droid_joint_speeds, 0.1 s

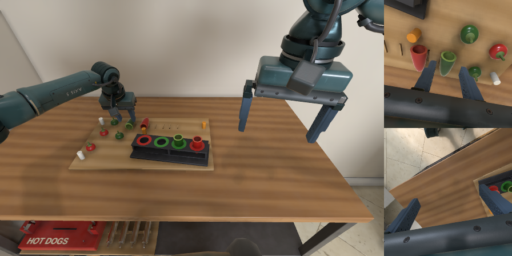R joints 114 27 -88 104 -66 97 -101, 386 -66 273, 0 0 -100, 0 100 0, 110. L joints 76 55 -78 74 -106 76 -146, 581 411 66, 24 7 -97, -25 97 1, 44. Torso joints 385. Base. Camera 111 21 483, 74 19 -65, 25 -97 0

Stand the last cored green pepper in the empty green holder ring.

[0.00, 0.00, 0.00, 0.01, 0.00, 0.00, 0.01, 0.00, -0.14, -0.01, -0.03, -0.04, -0.04, -0.16, 0.01, 0.60, 0.000, 0.000, 0.000, 0.00]
